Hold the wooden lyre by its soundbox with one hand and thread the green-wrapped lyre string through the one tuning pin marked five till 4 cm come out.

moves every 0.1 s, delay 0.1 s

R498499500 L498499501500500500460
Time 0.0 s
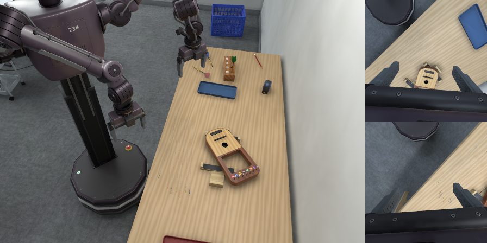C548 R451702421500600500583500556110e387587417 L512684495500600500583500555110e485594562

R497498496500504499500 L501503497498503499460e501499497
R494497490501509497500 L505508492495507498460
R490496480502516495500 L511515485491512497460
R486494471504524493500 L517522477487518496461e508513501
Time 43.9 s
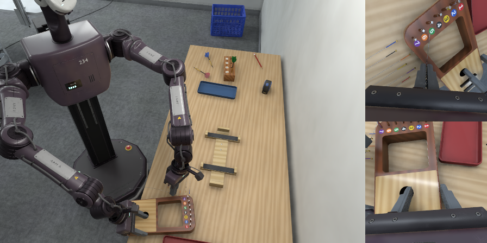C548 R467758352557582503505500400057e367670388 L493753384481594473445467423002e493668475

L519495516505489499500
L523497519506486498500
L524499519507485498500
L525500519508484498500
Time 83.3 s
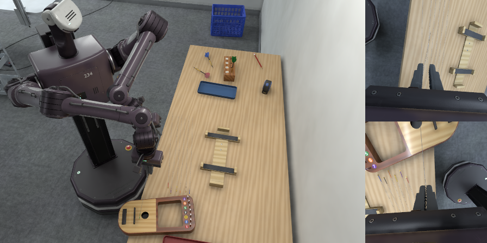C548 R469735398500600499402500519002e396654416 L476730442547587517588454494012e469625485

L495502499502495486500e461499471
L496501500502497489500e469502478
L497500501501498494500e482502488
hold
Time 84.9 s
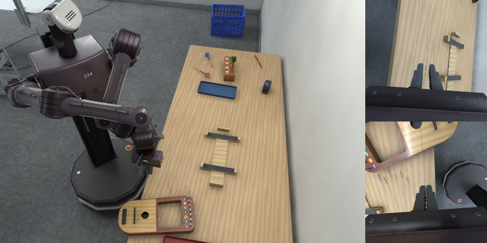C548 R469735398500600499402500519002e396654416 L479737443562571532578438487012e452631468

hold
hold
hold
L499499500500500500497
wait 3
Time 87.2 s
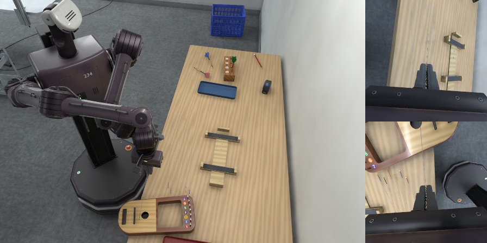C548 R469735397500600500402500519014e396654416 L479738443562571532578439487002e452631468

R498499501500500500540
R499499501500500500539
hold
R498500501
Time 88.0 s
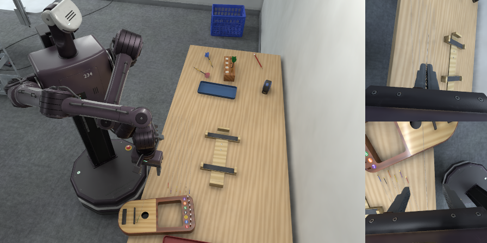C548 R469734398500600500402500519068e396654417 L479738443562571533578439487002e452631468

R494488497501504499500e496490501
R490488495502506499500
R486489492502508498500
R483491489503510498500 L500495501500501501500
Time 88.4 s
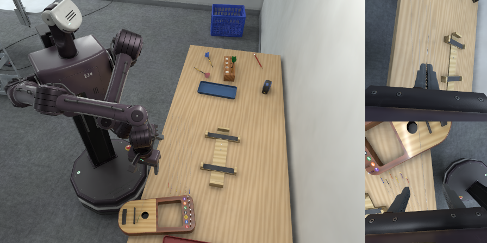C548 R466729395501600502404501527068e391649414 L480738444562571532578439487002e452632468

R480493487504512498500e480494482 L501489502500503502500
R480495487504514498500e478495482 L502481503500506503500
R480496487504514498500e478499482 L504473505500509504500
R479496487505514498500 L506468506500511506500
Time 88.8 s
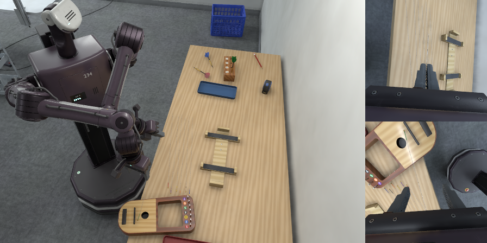C548 R458727389506600507411502546068e381647405 L481730445561574527579442480002e454625476

R478496486505514497500 L507466506501513506500e505476539
R479497485504514497500 L508466504502514506500
R482497486504514497500 L508467502503515506500
R486499489504514497500 L509471501504517505500
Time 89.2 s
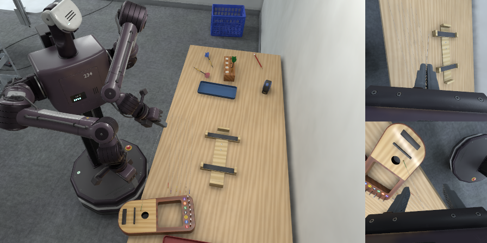C548 R449726382512599512423502564068e369648397 L484715446558580516578451461002e457615494

R490501490504514496500 L510474500504517505500e511494529
R494502491504513495500 L509477499504517504500e515498525
R497504493504513494500 L509480497504517503500
R501506495504513493500 L509484496505518503500e510501517
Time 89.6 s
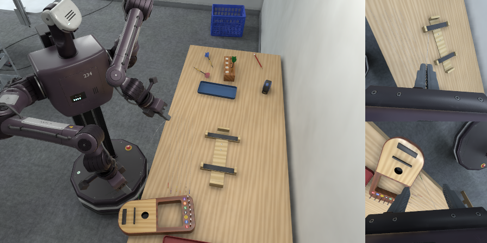C548 R447727378522596514438502579068e359653391 L489705445556583506568459439002e461613507

R503507495503513493500 L508486495505518502500e515505513
R506507496503513493500 L509488495505518502500e513504511
R507507497503513493500 L509489495506518502500e510503510
R506508497503512493500 L508489495506518502500e514507509
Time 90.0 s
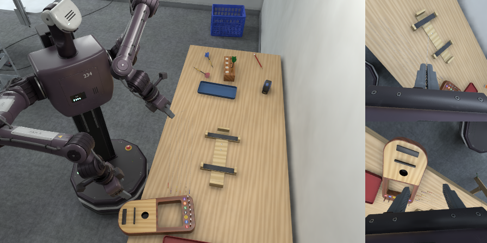C548 R449730376535593513456504590068e352659387 L493700443553585498550467419002e467614513

R505508496503513492500 L508488494505518501500e514507509
R506507496503513492500 L508489494505518501500
R505507496503512493500 L508490493505518501500e512506506
R506508497503512493500 L508492493505518500500e515509504
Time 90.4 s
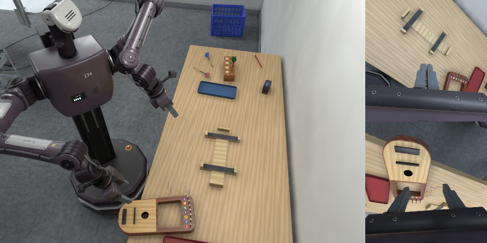C548 R452734374547588510474503597068e346666385 L497695439550586491526475407002e472617518

R507510497503511493500 L508493492505518500500e510506503
R507513497502509494500 L507493491505519500500e509506502
R507516497502508496500 L507494491504519499500e513509501
R508519500501506497500 L507495491504518498500e512508500
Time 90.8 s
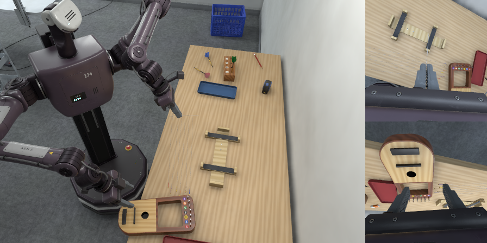C548 R455740372555583505489501599068e344672383 L500693435546587484498482402002e477620520

R510520501500503498500 L507496490504518498500e512509498
R508519501500501499500 L507497489504519498500e512510497
R505516501 L507497489504519498500
R503510501 L506497489504518497500e508507497
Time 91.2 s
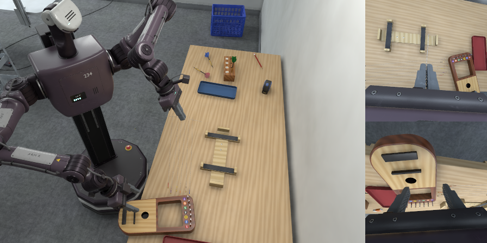C548 R459749372557582504492500600068e347677383 L504692430543587477470489405002e481624520

L506497489503518497500e512510496
L506498488503518498500e510509496
L505499487503519498500e507507496
L504499486502519498500e510511495
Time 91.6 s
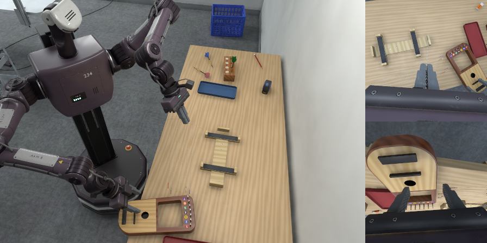C548 R459750372557582504492501600068e347677383 L507691424538587470444496417002e485627520

L504498486502518498500e511511495
L503499486502518498500e509509494
L502499486501518498500e509510494
L502500487500516499500e509510494
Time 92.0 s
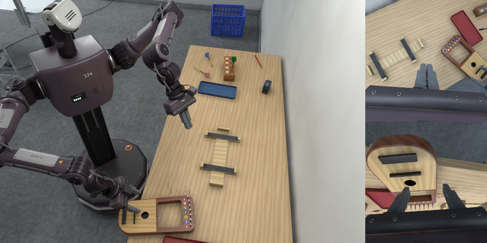C548 R459749372557582504492501600068e347677383 L509691418531587463424500435002e490632519

L501501488500514500500e506508493
L500500489500512500500e504505493
L499500492500509500500e504505493
L499500496500505500500e503505495
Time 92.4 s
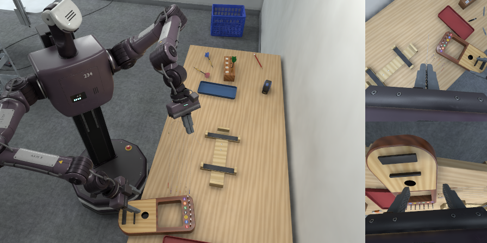C548 R459749372557582504492501600068e347677383 L509691413524587458413500450002e492634517

L499500499
hold
hold
hold
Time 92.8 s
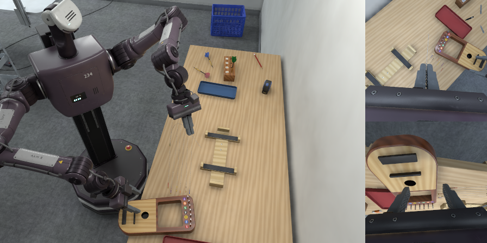C548 R459749372557582504492501600068e347677383 L510692412523588458412500452002e492635517

hold
hold
R500499501
hold
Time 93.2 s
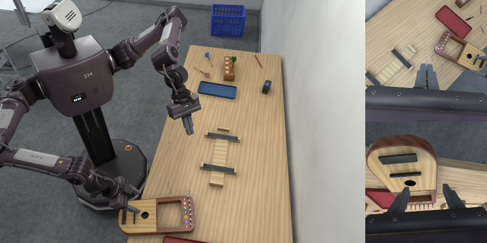C548 R460749372557582504492501600068e347677383 L510692412523587458412500452002e492635517

hold
hold
hold
hold
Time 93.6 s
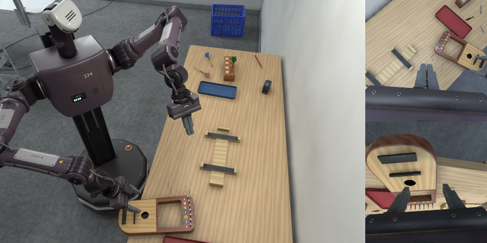C548 R460749372557582504492501600068e347677383 L510692412523587458412500452002e492635517

hold
hold
hold
hold
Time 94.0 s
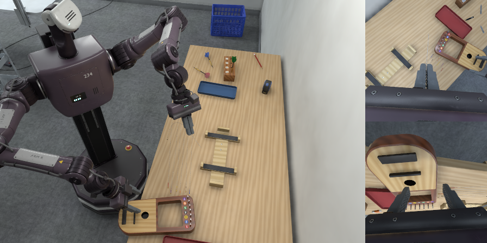C548 R460749372557582504492501600068e347677383 L510692412523587458412500452002e492635517

hold
hold
hold
hold
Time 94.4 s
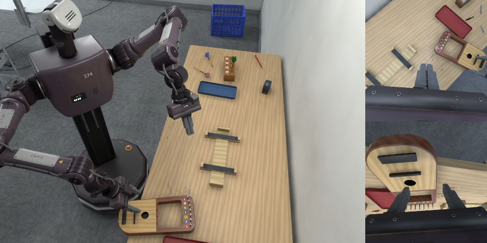C548 R460749372557582504492501600068e347677383 L510692412523587458412500452002e492635517

hold
hold
hold
hold
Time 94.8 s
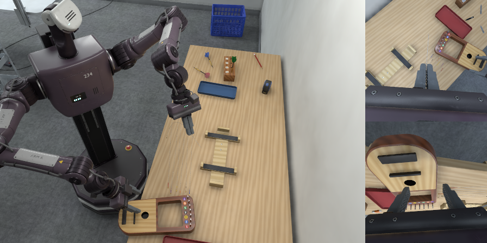C548 R460749372557582504492501600068e347677383 L510692412523587458412500452002e492635517

hold
hold
hold
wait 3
R502504500
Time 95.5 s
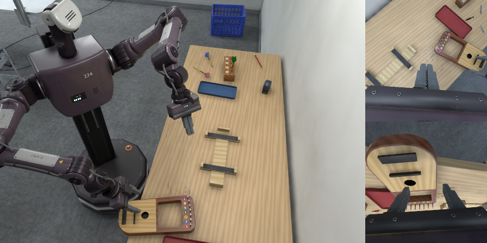C548 R460749372557582504492501600068e347677383 L510692412523587458412500452002e492635517

R505509500
R508512500
R509513500
R509513500
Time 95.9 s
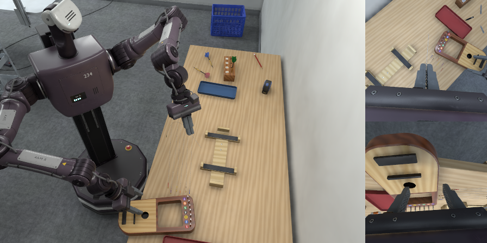C548 R463754372557582504492501600068e351680384 L510692412523587458412500452002e492635517

R507512501
R504508501
R502504501
hold
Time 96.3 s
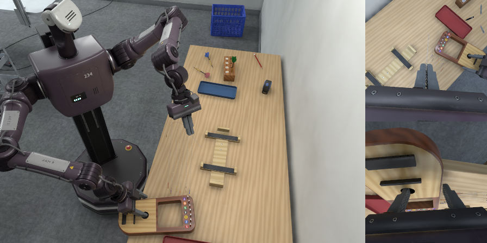C548 R466758372557582504492501600068e354682384 L510692412523587458412500452002e492635517

R499500500
hold
hold
R499499501500500499460
R499499501500500499460
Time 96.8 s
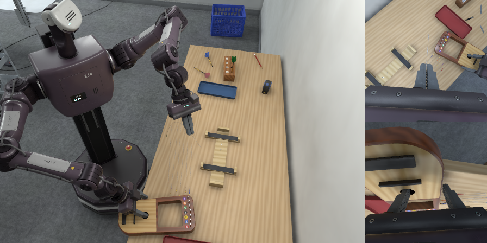C548 R466759372557582504492501600068e354683384 L510692412523587458412500452002e492635517

R499499500500500500460
hold
hold
R499499500500501500460
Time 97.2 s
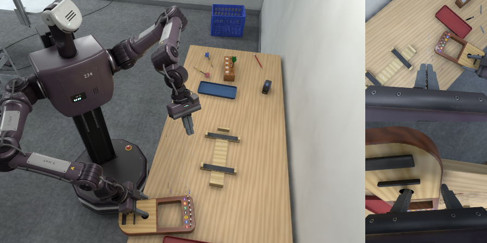C548 R466758372558582504492501600055e354682384 L510692413523587458412500452002e492635517

R498503500500501501490
R497504500500500501490
R497504500500500501490
hold
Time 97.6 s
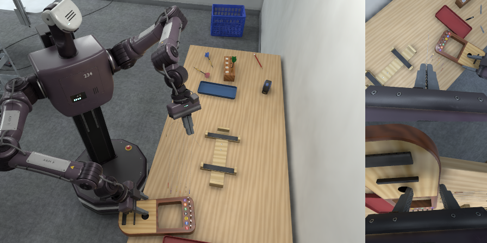C548 R466758372558582504492501600054e354682384 L510692413523587458412500452002e492635517

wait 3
R499503502500501501500 L499503500
R503502504 L500507499
R510502506500503500500 L501512497
R517501508500504500500 L502515496
R523501509500505500500 L505516493e506509489
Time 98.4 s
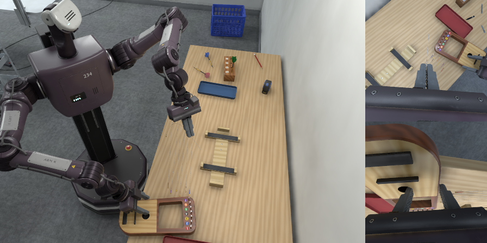C548 R469758373557582501496502600054e358683385 L510696411523588458412500452002e493637515

R528501509501506500500 L507516489e508513485
R530501508501507500500 L509517486
R530501506501507499500 L510518484
R530501505500507499500 L510518484
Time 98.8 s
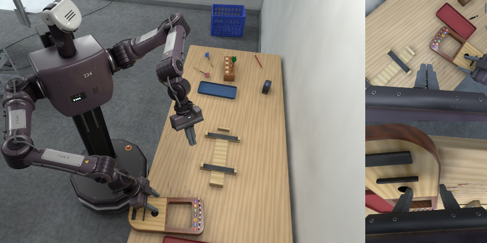C548 R480758375557582496506501600054e369684389 L513703406523588458413500452002e496641509

R529501505500507499500 L508517484
R526502504500506499500 L508517485
R521503504500505500500 L507517487
R515503503501503500500 L506514489
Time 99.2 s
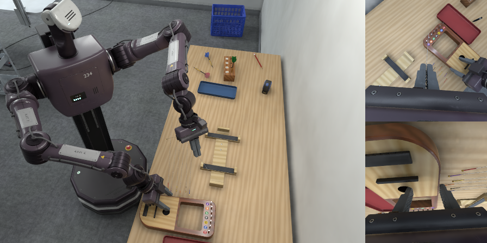C548 R491758376557582490516501599054e381685395 L518711399523588458413500452002e496644502

R509504503 L505511491
R505504502501500500500 L502506495
hold
hold
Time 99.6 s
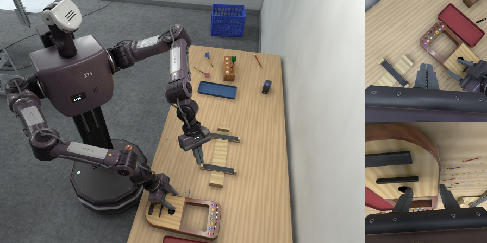C548 R495758376556582488519501598054e383686397 L519715396523588458412500452002e496646500

R499504502501500500500 L499499501
hold
hold
L500503498
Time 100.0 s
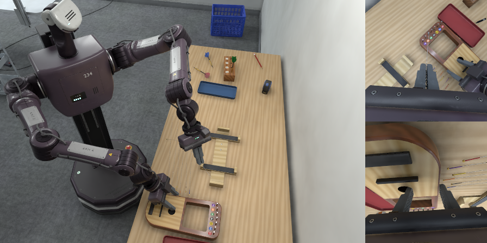C548 R495758376556582488519501598054e383686397 L519715396523587458412500452002e496646500

L502509494
L504518489500499500500
L505525485500498500500
L506531484500497500500
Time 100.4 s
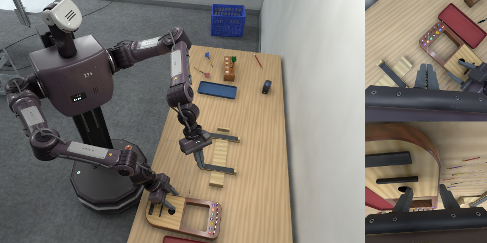C548 R495758376557582488519502598054e383686397 L521721392524588458413500451002e496650494

L505533484500497500500
L504532486500497500500
L503530488499497499500e495515479
L501529490499497499500e495515481
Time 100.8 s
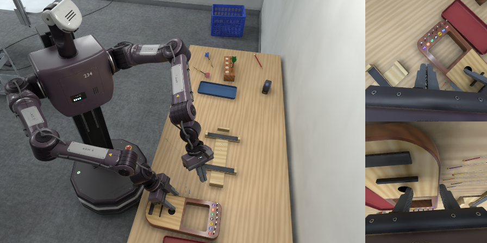C548 R495758376557582488519502598054e383686397 L523736385525588459415500447002e495657485

L500528491499497500500e499523485
L500526492500497500500e499525486
L500524494500498500500
L499520495499498500500
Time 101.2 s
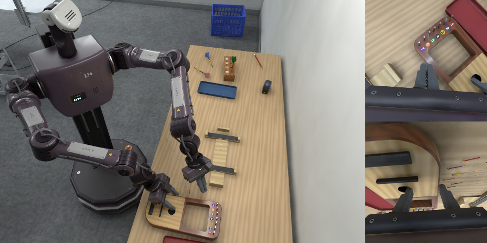C548 R495758376557582488519501598054e383686397 L524748381527588460418500443002e494665480

L499516496
L499511497
L500506499
L500503500
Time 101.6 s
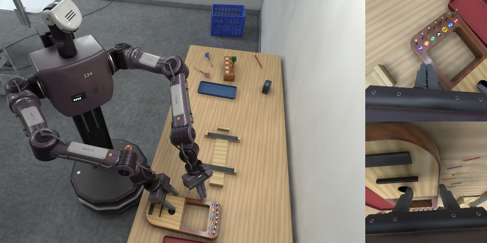C548 R495758376557582488519501598054e383686397 L524755380528587460419499442002e494668478

hold
hold
hold
L500499501
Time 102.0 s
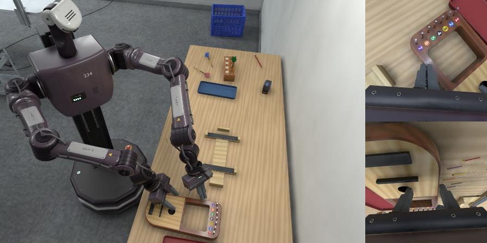C548 R495758376557582488519501598054e383686397 L524755379528587460418499442002e494669478

hold
L500499499
L501499498
L501499498
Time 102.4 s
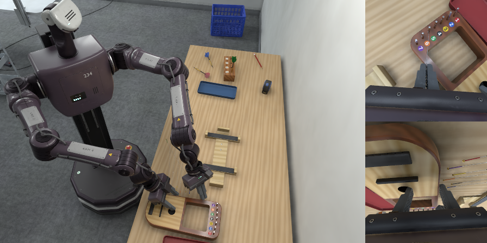C548 R495758376557582488519501598054e383686397 L524755379528587460419499442002e493669477

L501499499
hold
hold
L499500500
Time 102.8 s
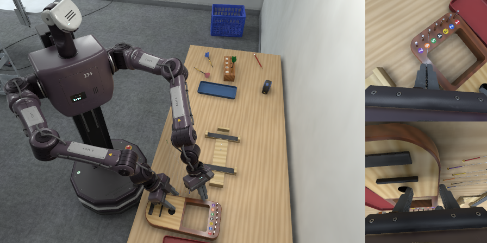C548 R495758376557582488519501598054e383686397 L525755379528587460418499442002e493669477

hold
hold
hold
L499500500
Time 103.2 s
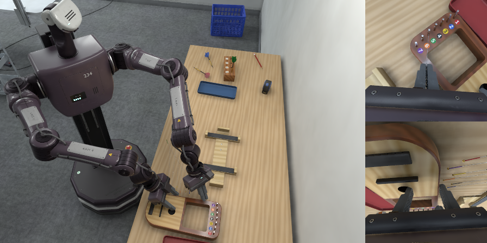C548 R495758376557582488519501598054e383686397 L525755378528587460418499442002e493669477

hold
hold
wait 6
L500499500
L502499498
